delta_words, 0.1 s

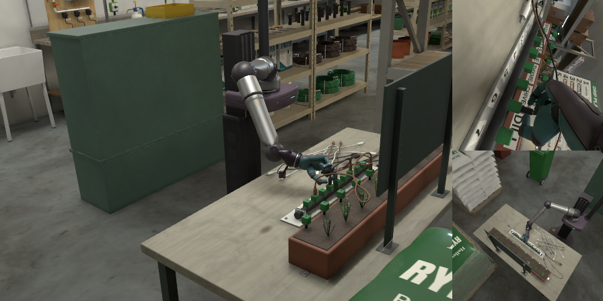R 339 774 1542, 47 38 -80, 87 -8 48, 10, tips 17 30 107, 18 64 107, 6 44 72, -10 41 63, -22 40 57. Base. Camera 845, -2 38 93, 100 6 0

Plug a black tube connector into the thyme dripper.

R left 9 up 3 away 16 open 1t500500500i500500500m500500502r500500502l500500501 B500500500
